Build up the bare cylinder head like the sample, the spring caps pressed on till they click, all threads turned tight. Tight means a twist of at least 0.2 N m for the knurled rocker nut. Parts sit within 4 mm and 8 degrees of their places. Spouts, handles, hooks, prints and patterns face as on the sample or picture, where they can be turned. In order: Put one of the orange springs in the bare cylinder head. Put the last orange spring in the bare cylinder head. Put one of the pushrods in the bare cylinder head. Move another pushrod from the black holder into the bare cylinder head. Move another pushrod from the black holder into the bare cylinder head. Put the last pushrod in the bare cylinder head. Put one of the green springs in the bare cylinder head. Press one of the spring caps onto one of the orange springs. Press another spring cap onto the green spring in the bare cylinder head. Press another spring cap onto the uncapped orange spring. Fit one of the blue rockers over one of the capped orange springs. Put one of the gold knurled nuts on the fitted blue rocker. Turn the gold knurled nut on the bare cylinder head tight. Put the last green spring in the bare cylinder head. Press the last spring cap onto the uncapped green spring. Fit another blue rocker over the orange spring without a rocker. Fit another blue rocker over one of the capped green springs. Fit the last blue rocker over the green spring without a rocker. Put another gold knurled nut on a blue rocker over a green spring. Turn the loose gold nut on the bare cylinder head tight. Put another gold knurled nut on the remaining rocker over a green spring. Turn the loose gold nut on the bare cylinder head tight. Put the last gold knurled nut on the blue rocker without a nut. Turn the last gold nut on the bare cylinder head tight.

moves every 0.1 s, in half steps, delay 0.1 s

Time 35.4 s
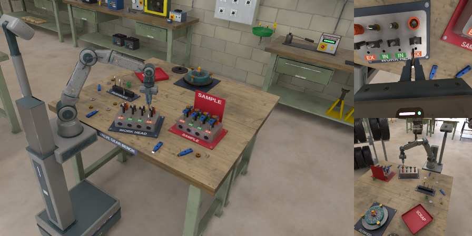C533 R470724623500600500599500484007e384647618

R515516493
R511518496
R506516499
R502516500
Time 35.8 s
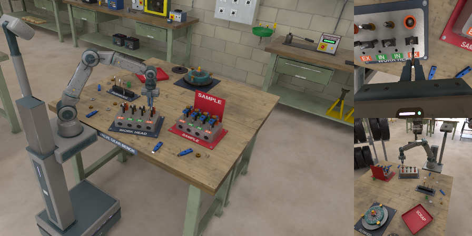C533 R472727621500600500599500484007e387648618

R500512500
hold
hold
hold
R500512500
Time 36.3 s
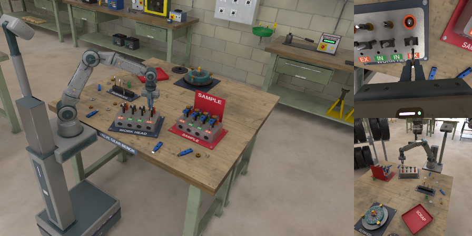C533 R472729621500600500599500484007e387649618

R500526500
R500536500
R500540500
R500542500
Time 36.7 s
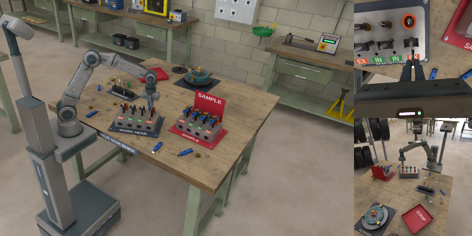C533 R473734621500600500599500484007e389650619

R498542500
R498534500
R500524498
R500516498
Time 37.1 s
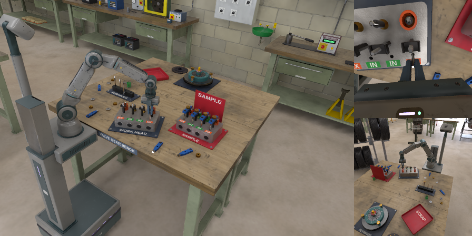C533 R472743621500600500599500484007e391651619

R500512500
hold
hold
R500500500
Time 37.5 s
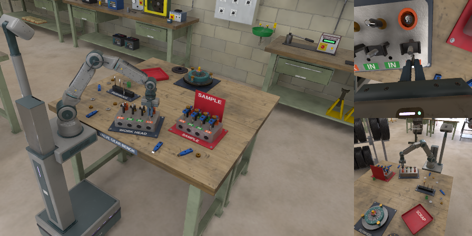C533 R472745621500600500599500484007e392652620

hold
hold
hold
R500500500500500500514
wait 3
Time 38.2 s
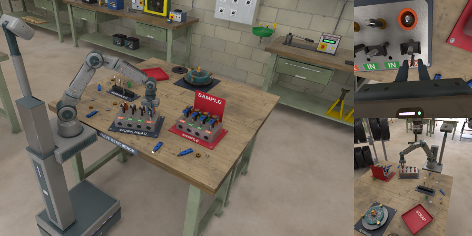C533 R473745621500600500599500484021e392652620

R500494500
R500478500
R498460502
R495448507
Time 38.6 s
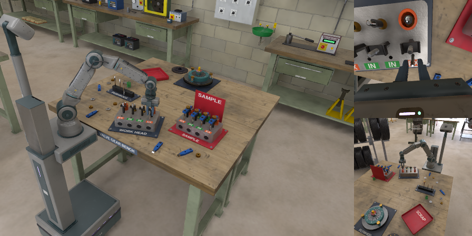C533 R473743621500600500599500484021e391651619

R490444520
R476448543
R464456566500500500503
R454466582
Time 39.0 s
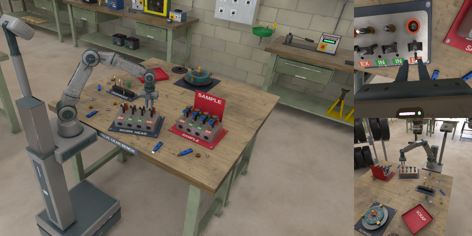C533 R470732626500600500599500484021e386648619

R450474589
R448480591
R448486593
R448490593
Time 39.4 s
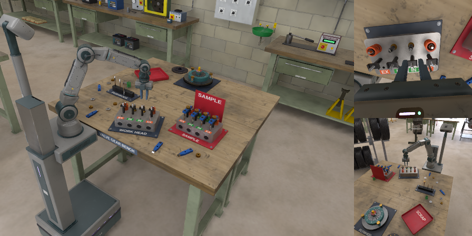C533 R459726645500600500599500484024e377645622

R446496594
R446498594
R448498593
R448500593
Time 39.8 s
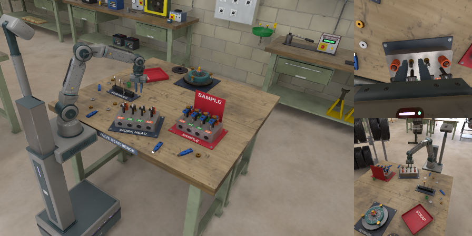C533 R447724665500600500599500484024e372644626

R448504593
R446504594
R446506594
R448508593
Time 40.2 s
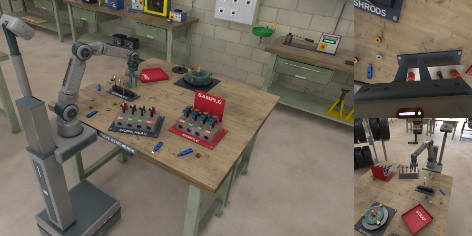C533 R434725689500600500599500484024e369646634

R448510591
R448512591
R448514593
R448518593
